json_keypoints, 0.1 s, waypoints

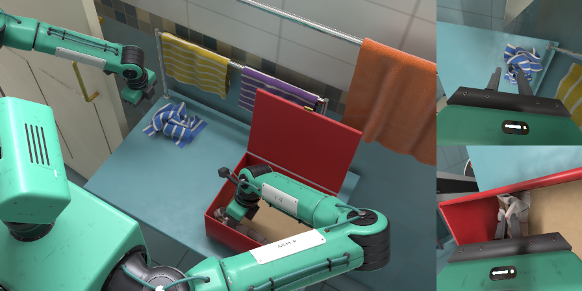R 444 -168 55, -30 18 -94, 95 1 -31, 9. L 607 242 158, 9 0 -100, 100 0 9, 36. Base. Camera -87 -480 1328, 48 31 -82, 53 -85 -1
{"right": {"points": [480.0, -190.0, 167.7, 429.6, -168.6, 59.9, 457.6, -168.3, 50.9]}, "left": {"points": [595.9, 241.6, 277.3, 634.6, 241.9, 160.3, 578.8, 242.1, 155.2]}, "base": [0.0, 0.0, 0.000]}

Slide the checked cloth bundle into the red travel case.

{"right": {"points": [487.4, -193.1, 198.5, 439.1, -172.8, 89.8, 463.4, -172.4, 82.1]}, "left": {"points": [595.6, 241.5, 277.6, 634.4, 241.7, 160.6, 578.6, 241.9, 155.6]}, "base": [0.0, -0.8, 0.000]}
